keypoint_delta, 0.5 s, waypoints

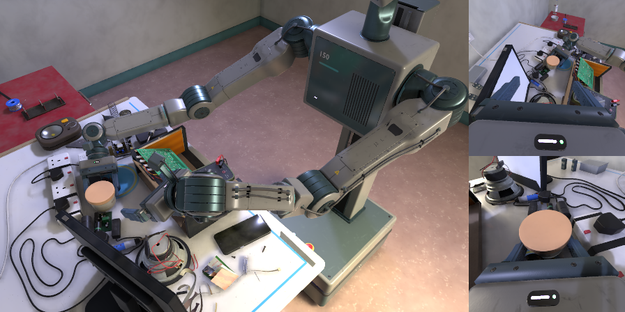R -431 902 707, 20 50 -84, -97 0 -23, 76. L -198 618 487, -68 57 46, 56 0 83, 110. Camera 928, -1 72 70, 100 1 0

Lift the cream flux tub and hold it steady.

R501456499490500499509500503 L500501500
